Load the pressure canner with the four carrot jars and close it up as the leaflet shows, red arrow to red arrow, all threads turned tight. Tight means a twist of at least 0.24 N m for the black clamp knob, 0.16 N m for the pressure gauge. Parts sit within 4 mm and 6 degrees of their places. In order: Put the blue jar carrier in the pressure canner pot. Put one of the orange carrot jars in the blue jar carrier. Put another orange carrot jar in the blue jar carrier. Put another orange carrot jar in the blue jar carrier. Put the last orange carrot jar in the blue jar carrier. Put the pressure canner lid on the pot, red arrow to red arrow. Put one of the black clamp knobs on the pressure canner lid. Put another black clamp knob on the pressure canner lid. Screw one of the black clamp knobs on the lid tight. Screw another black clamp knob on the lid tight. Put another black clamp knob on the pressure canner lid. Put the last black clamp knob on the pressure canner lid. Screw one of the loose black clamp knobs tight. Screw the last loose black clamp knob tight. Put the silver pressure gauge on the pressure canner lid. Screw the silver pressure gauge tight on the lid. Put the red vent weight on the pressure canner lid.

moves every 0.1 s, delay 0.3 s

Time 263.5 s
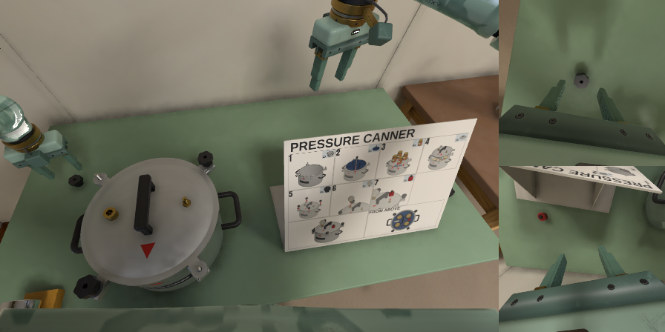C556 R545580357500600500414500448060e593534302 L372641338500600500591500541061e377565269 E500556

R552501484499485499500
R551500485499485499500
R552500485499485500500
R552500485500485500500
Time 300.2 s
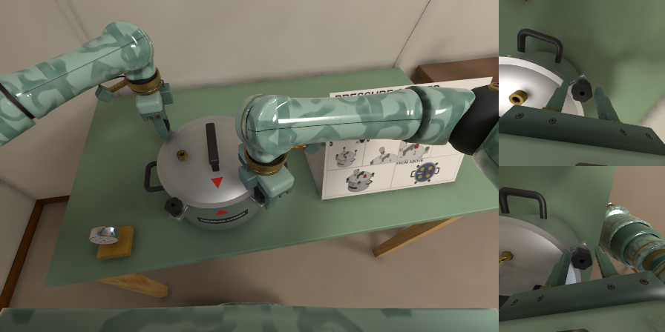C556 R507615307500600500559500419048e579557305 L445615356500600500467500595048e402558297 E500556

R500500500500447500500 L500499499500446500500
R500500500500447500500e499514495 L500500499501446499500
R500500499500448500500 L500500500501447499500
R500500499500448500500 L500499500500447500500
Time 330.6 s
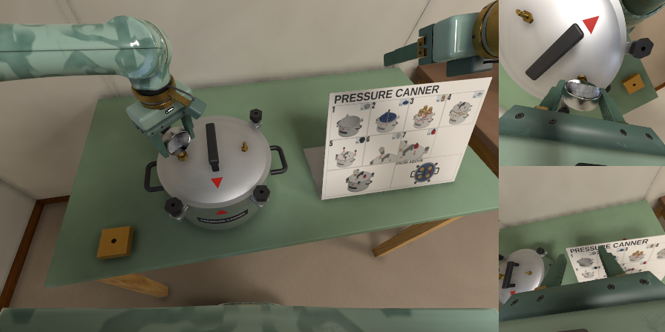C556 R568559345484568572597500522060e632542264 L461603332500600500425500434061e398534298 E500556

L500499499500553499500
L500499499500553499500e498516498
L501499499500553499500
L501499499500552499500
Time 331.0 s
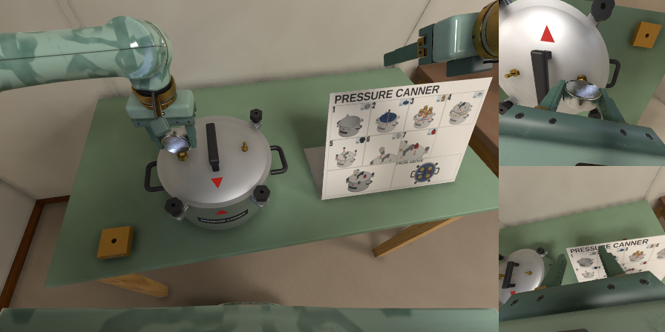C556 R568559345484568572597500522060e632542264 L461603332500600500400500506061e397539298 E500556

L501499499500552499500
L501499499500553499500
L501499499500553499500
L501499499500552500500
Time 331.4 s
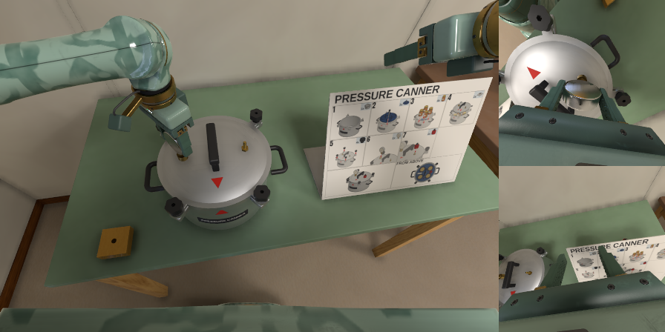C556 R568558345484568572597500522060e632542264 L461603332500600500434500575061e397544297 E500556

L501499498500552500500
L502499498500553500500
L502499498500553500500
L502499498500553499500e503515498
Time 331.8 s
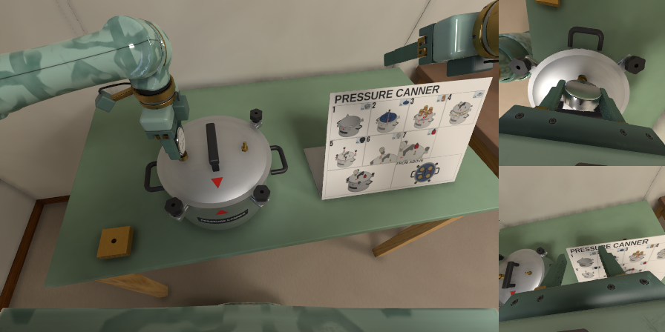C556 R568558345484568572597500522060e632542263 L461603332500600500506500600061e397549296 E500556

L502499498500553499500
L501499497500553499500
L501499497500552499500
L501499497500553499500
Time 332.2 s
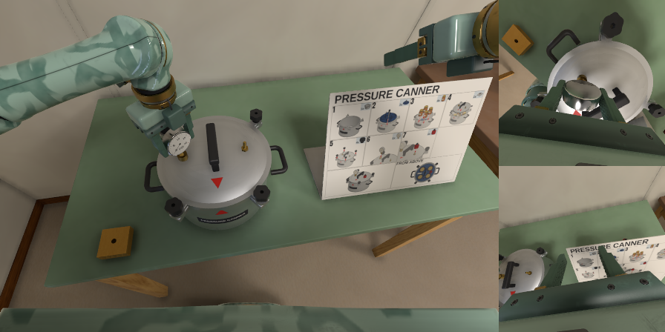C556 R568559345484568572597500522060e632542263 L461603332500600500575500566061e398554296 E500556

L501499497500553499500e504516497
L501499497500553499500
L501499497500552499500
L501499497500552499500
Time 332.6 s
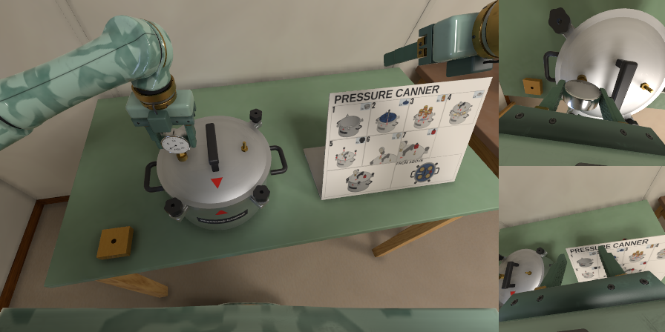C556 R568559345484568571597500522060e632542263 L461603332500600500600500494061e399559295 E500556

L500499497500553499500e506515496
L500499497500552499500
L500498497500552500500
L500498497500553500500e508514498
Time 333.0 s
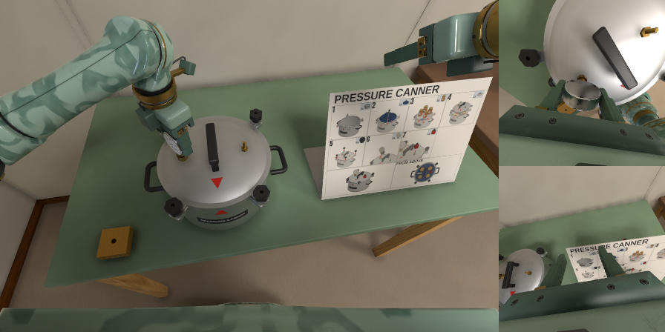C556 R568559345484568571597500522060e632542263 L461603332500600500566500425061e402565294 E500556

L500498498500549500500
L500498498500530500500
L500498498500511500500
hold
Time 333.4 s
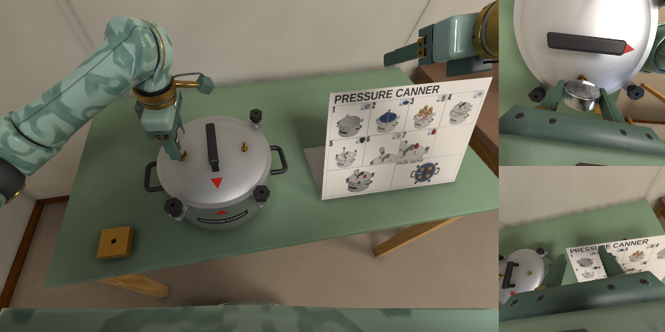C556 R568559345484568571597500522060e632542263 L461603332500600500494500400061e405572292 E500556

hold
L500498498500500500517
hold
hold
hold
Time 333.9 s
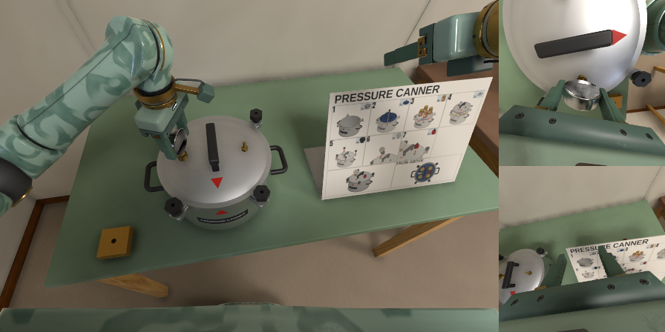C556 R568558345484568572597500522060e632542263 L461603332500600500476500403061e406574292 E500556

L500501500
hold
L500501499500488500500
L500500499500467500500
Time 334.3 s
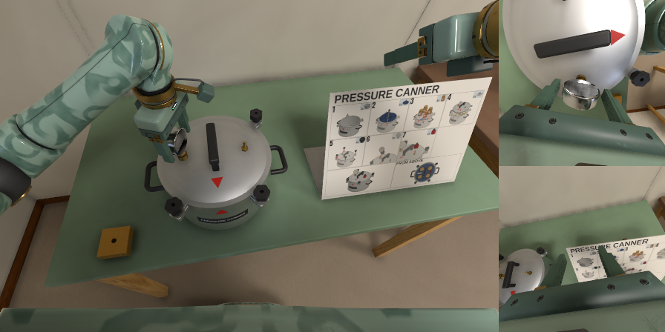C556 R568558345484568572597500522060e632542264 L461602332500600500476500403078e406573292 E500556

L499500500500453500500e493489502
L499499500500448499500
L500499499500448499500
L500499499500448500500
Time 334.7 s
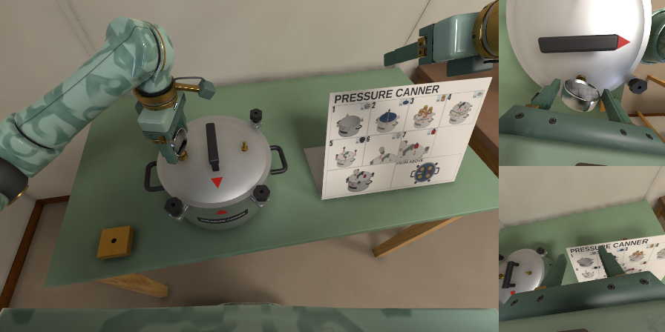C556 R568558345484568572597500522060e632542264 L461603332500600500499500400078e405572293 E500556

L500499500500447500500e496488503
L500499500500448500500
L500500500499448500500
L500499500500447500500
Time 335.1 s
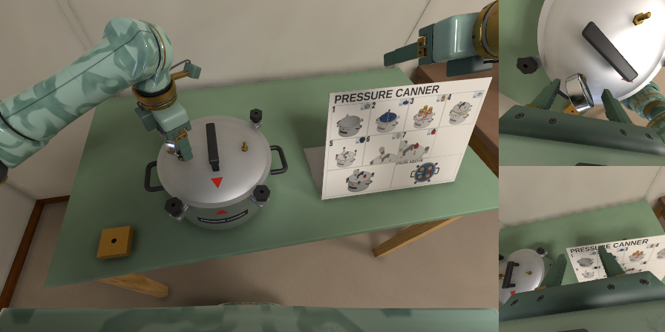C556 R568559345484568572597500522060e632542264 L461603332500600500569500428078e401566294 E500556

L500499499500447500500
L500499499500447500500
L500499500500447500500e497490501
L500499500500448500500
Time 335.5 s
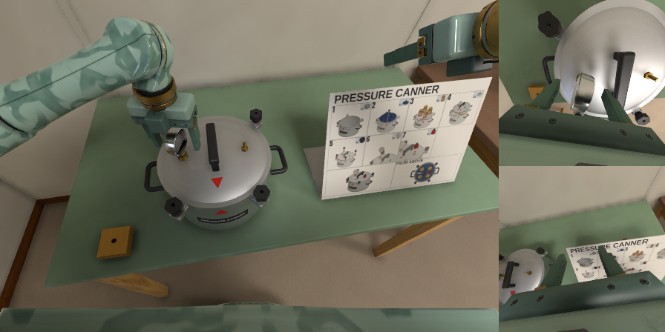C556 R568559345484568572597500522060e632542264 L461603332500600500600500498078e400560295 E500556

L500500499499448500500
L499500500500447500500
L500500500500447500500
L500499499500448500500
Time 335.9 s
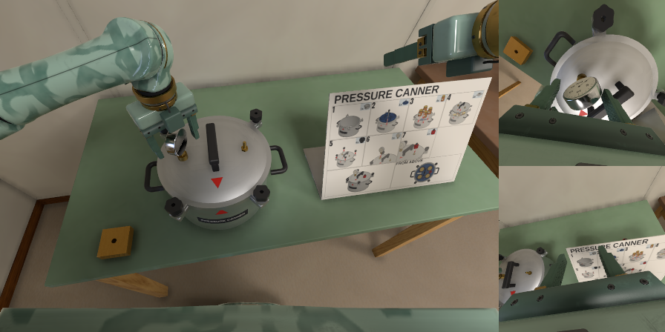C556 R568559345484568572597500522060e632542264 L461603332500600500572500569078e398555296 E500556

L500499499500448500500
L500499500500448500500e499492501
L500499500499448499500
L500499499499447499500
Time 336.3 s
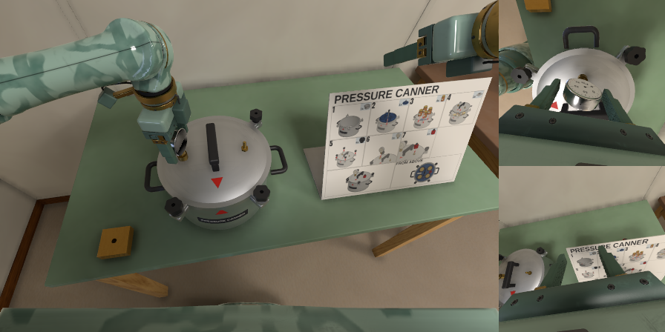C556 R568559345484568572597500522060e632542264 L461603332500600500502500600078e397549297 E500556

L499499499500448500500
L500500499500447500500
L500500500499447500500
L500499500499447500500
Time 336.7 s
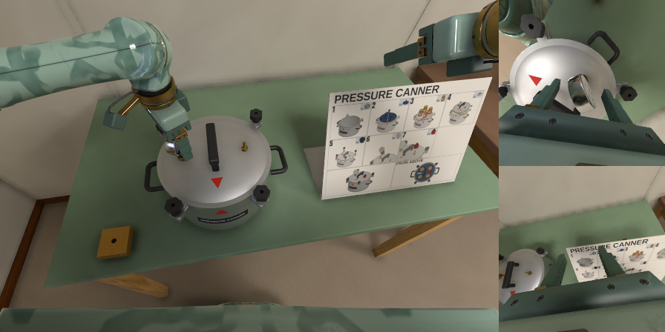C556 R568559345484568572597500522060e632542264 L461603332501600500431501572078e397545297 E500556

L500499500500448500500
L500500499500448500500
L500500499500447500500
L500499500500447500500
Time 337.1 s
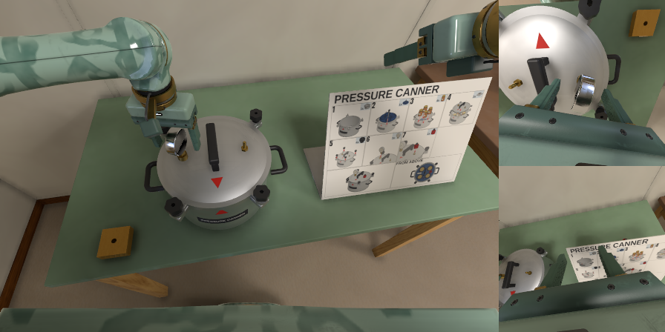C556 R568559345484568572597500522060e632542264 L461603332500600500400500502078e397540297 E500556

L500499500500447500500
L500499499499448500500
L500499499499459499500e501494500
L500499500500480500500
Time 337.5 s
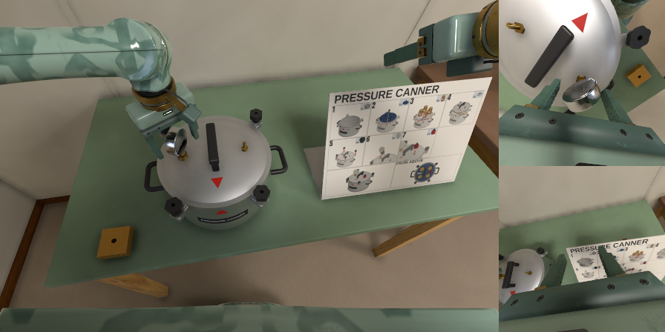C556 R568559345484568572597500522060e632542264 L461603332500600500428500431078e398534298 E500556

hold
hold
L500500499500500500478
hold
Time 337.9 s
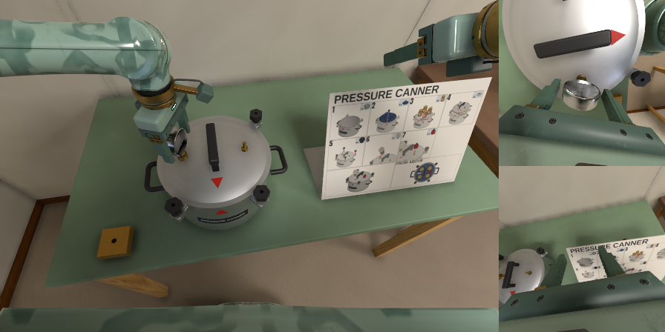C556 R568559345484568572597500522060e632542264 L461603332500600500476500403078e399531298 E500556

hold
hold
L500499499500512500500
L500499499500533500494
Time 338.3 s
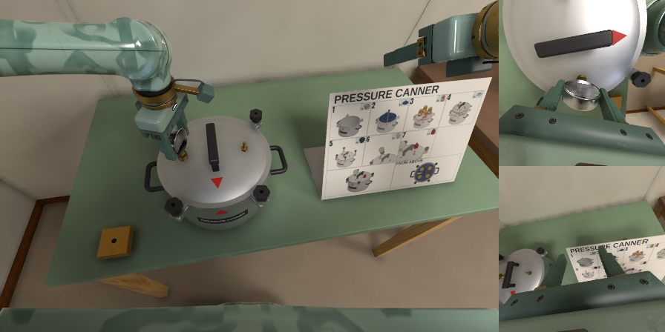C556 R568559345484568572597500522060e632542264 L461603332500600500477500403061e399531298 E500556

L500499499500548500500
L500499499500553500500
L500499499500552499500
L500499499500553499500
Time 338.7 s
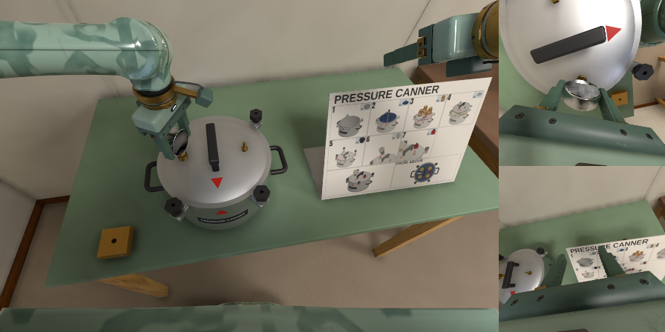C556 R568559345484568572597500522060e632542264 L461603332500600500456500410061e398533298 E500556

L500499499501553500500
L500499499501552499500
L500499499500553499500
L501499499500553499500
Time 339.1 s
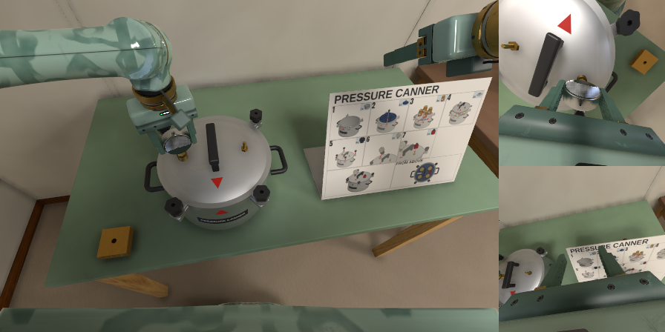C556 R568559345484568572597500522060e632542264 L461603332500600500405500468061e398537298 E500556

L501499499500552499500e499515498
L501499499500553499500
L501499499500552499500
L501499499500553500500
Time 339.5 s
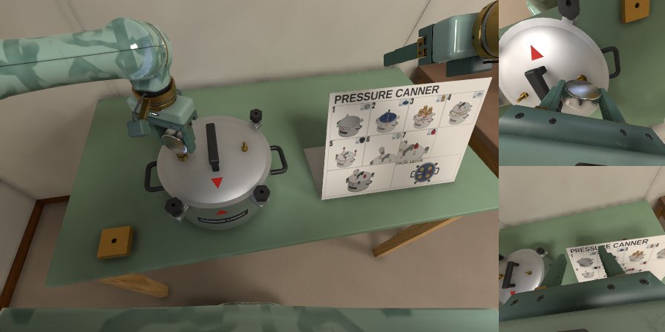C556 R568559345484568572597500522060e632542264 L461603332500600500410500544061e397542297 E500556

L501499499500553500500
L501499498500552500500
L501499498500552500500
L502499498500552500500
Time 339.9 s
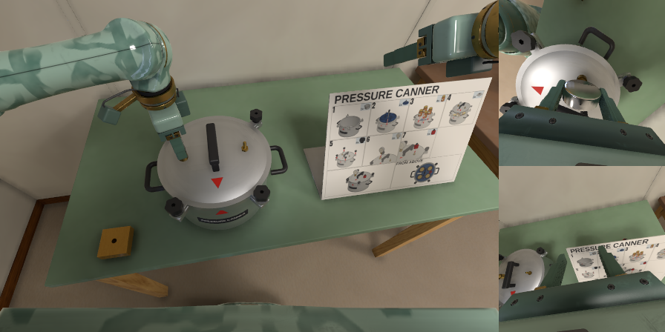C556 R568559345484568572597500522060e632542264 L461603332500600500468500595061e397548297 E500556

L502499498500552499500e502515498
L502499498500553499500
L501499498500552500500
L501499497501553500500
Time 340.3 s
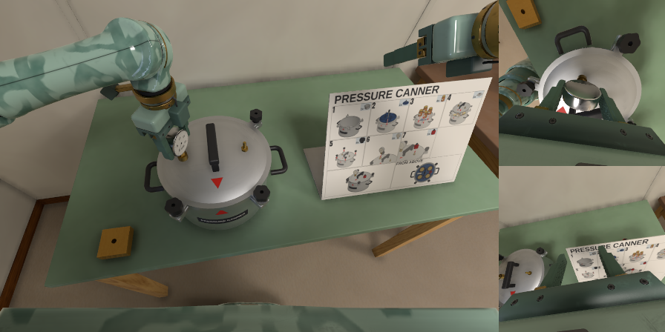C556 R568559345484568571597500522060e632542263 L461603332500600500544500590061e398552296 E500556

L501499497500553499500
L501499497500553499500e504515497
L501499497500553499500
L501499497500552499500
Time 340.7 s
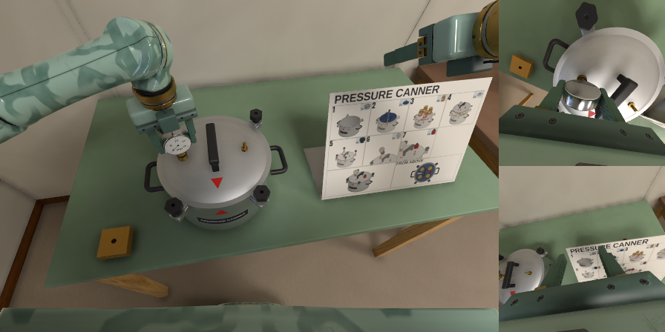C556 R568559345484568571597500522060e632542263 L461603332500600500595500533061e399558295 E500556

L501499497500552500500
L500499497500553500500e506515497
L500498497500553500500
L500498497500553500500
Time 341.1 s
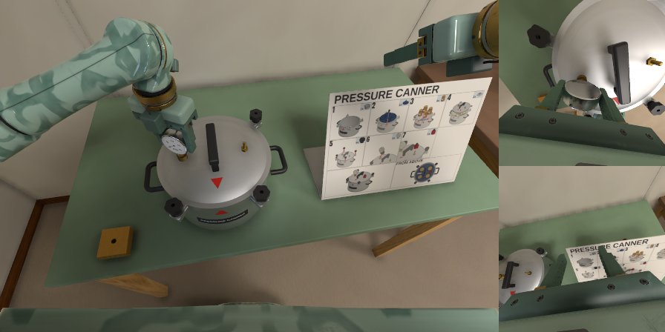C556 R568559345484568571597500522060e632542263 L461603332500600500590500457061e401563294 E500556

L500498497500553500500
L500498498500553500500e509515497
L500498498500540499500
L500498498500520499500
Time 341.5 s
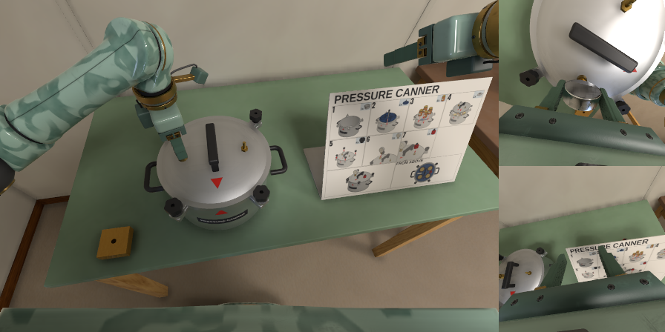C556 R568559345484568571597500522060e632542263 L461603332500600500532500405061e403569293 E500556

hold
hold
L500499499500500500500
hold
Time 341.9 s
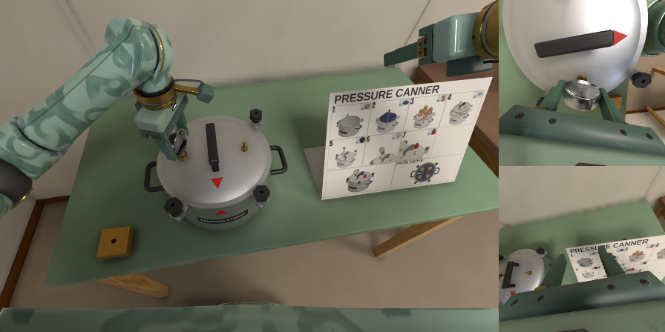C556 R568559345484568571597500522060e632542263 L461603332501600500476500403061e406574292 E500556

hold
hold
L500499499500499500517
hold
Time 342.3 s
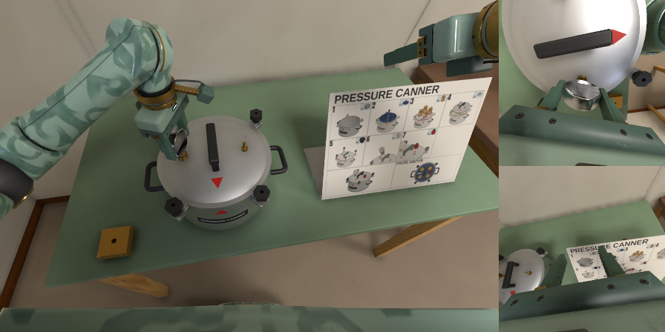C556 R568559345484568572597500522060e632542264 L461603332501600500475500403061e406574292 E500556

L500499499500500500500
hold
hold
hold
L500500499500498500500
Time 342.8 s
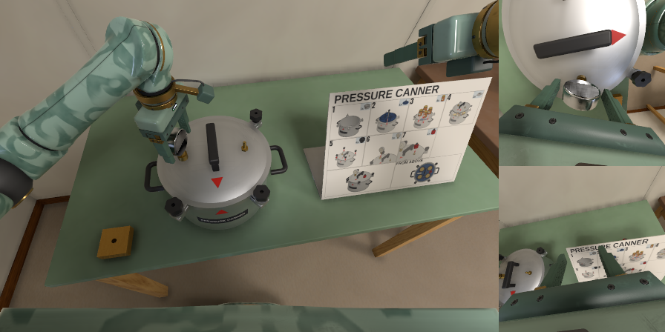C556 R568559345484568572597500522060e632542264 L461603332501600500476500403078e406574292 E500556

L500500499500482500500
L499500499500461500500
L499500499500450500500
L500499500500448500500e493487503
L500499500500447500500
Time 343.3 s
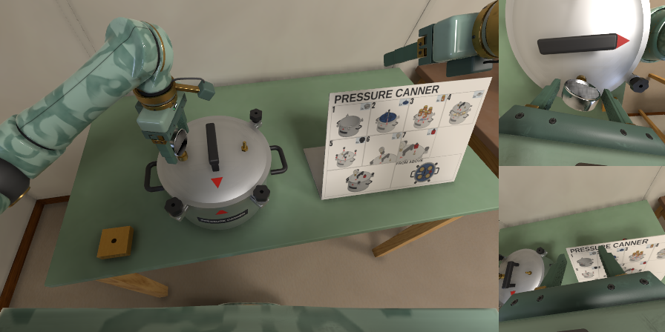C556 R568559345484568572597500522060e632542264 L461603332500600500494500400078e405573292 E500556

L500500499500447500500
L500499499500448500500
L500499500500448500500e496488502
L500499500500447500500
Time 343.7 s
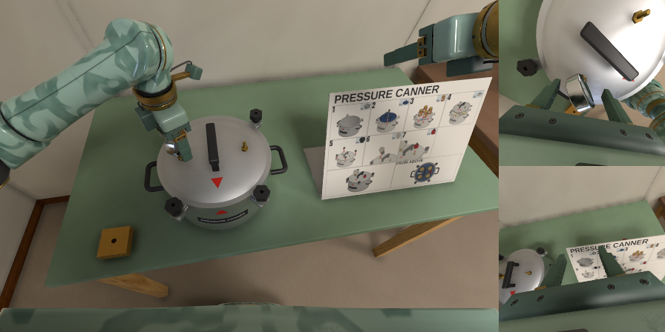C556 R568559345484568572597500522060e632542264 L461603332500600500566500425078e402567294 E500556

L500500499500447499500
L500499499500448499500
L500499500499448500500
L500499500499447500500e498489503
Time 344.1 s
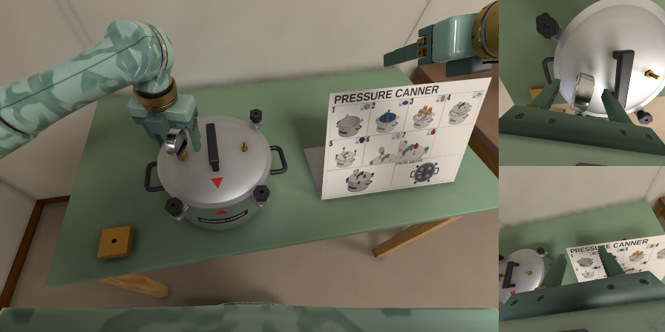C556 R568559345484568572597500522060e632542264 L461604332500600500600500494078e400562295 E500556

L500499500500448500500
L499500499500447500500
L499499500500447500500
L500499500499448500500
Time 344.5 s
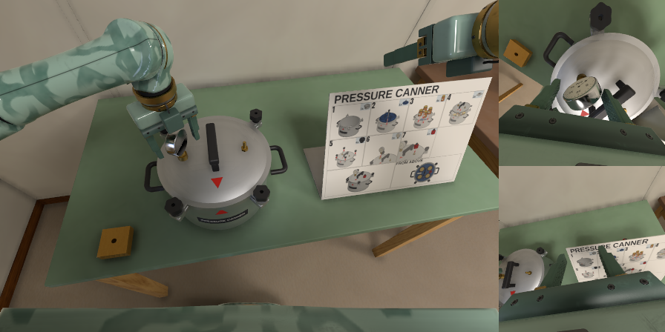C556 R568559345484568572597500522060e632542264 L461603332501600500575500566078e398556296 E500556

L501499499499448500500
L500500499500448500500
L500500499500448500500e499492500
L500499500500447500500
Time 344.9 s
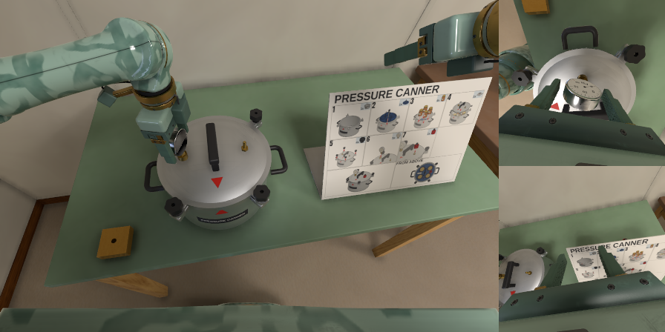C556 R568558345484568572597500522060e632542264 L461603332500600500506500600078e397550296 E500556

L500499500500448500500
L500499500500447499500
L500500499499448499500
L500500499499447500500
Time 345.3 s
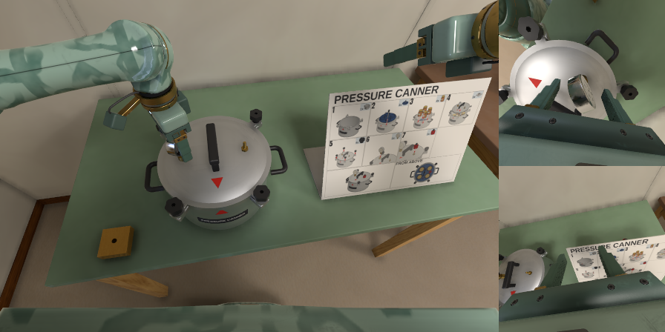C556 R568559345484568572597500522060e632542264 L461604332500600500434500575078e397546297 E500556

L500499500500448500500
L500499500500448500500
L500499499500448500500
L500499499500448500500
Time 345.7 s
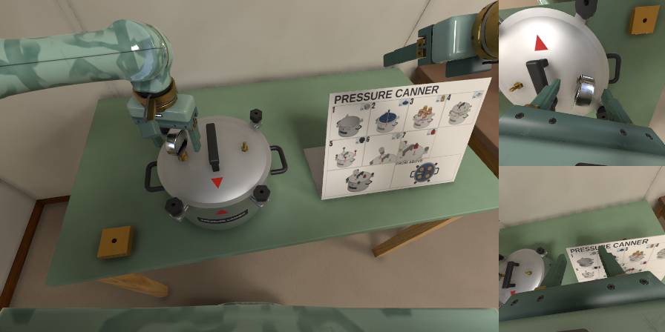C556 R568559345484568572597500522060e632542264 L461604332500600500400500506078e397541297 E500556

L500499500500448500500
L500500500499448500500e500492500
L500500499499449499500
L500499499500465500500
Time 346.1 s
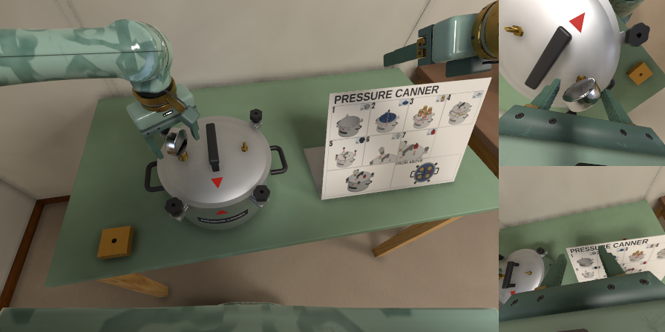C556 R568559345484568572597500522060e632542264 L461604332500600500425500434078e398535298 E500556

L500499499500486500500
L500500499500497500500
L500500500500500500460
L500499500500500500460
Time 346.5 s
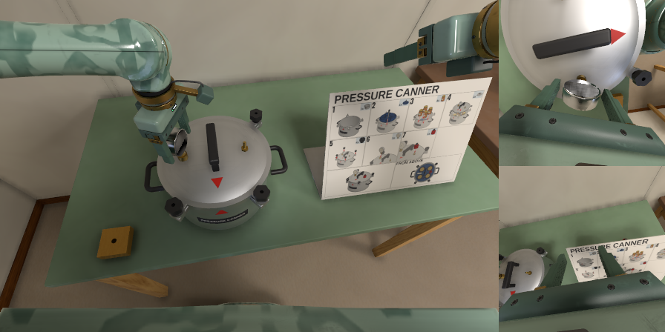C556 R568559345484568572597500522060e632542264 L461603332500600500476500403078e399532298 E500556

L500499500500500500460
L500499499500501500490
L500499499500502500490
L500499499500517500490
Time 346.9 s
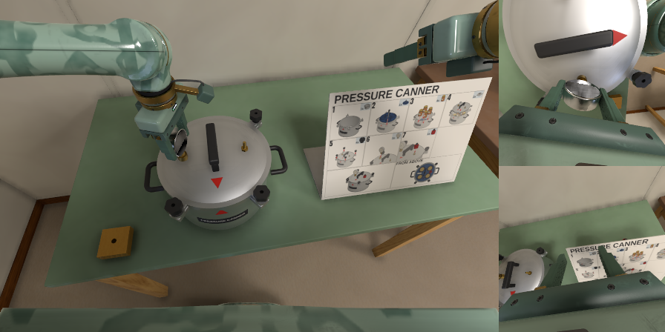C556 R568559345484568572597500522060e632542263 L461603332500600500477500403061e399532298 E500556

L500499499500538500500
L500499499500549500500
L500499499501552500500
L500499499501552500500
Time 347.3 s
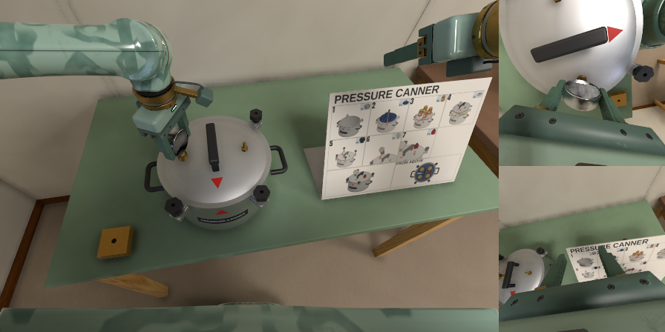C556 R568559345484568572597500522060e632542264 L461603332500600500460500409061e398532298 E500556

L500499499500552500500
L500499499500552499500
L500499499500552499500
L500499499500553499500
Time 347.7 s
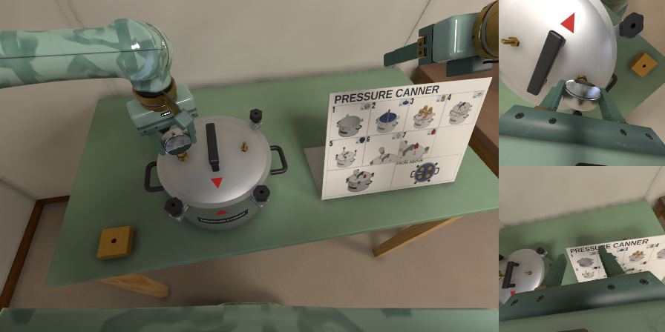C556 R568559345484568572597500522060e632542264 L461603332500600500407500463061e398537298 E500556

L501499499500552499500
L501499499500552499500
L501499499500552499500
L501499499500552499500e500515498
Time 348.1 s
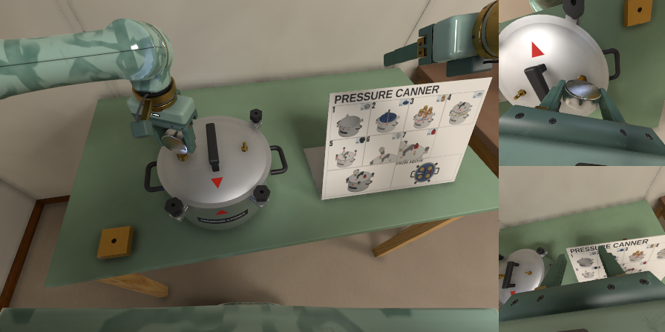C556 R568559345484568572597500522060e632542264 L461603332500600500408500539061e397541297 E500556

L501499499500551499500
L501499499500552499500
L501499498500552499500
L501499498500552500500
